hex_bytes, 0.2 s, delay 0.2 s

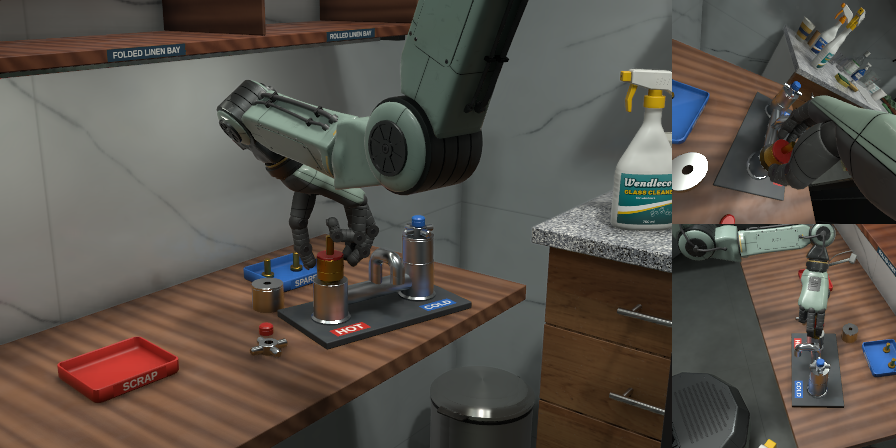R -13 402 1177, 0 100 1, 93 0 36, 46, tips 20 23 148, 30 88 150, 8 89 150, -13 48 80. Camera 517, 0 29 96, 100 1 0

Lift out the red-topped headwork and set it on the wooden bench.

8047FE7FE8057FD81698E800800800800800800800800800800800800
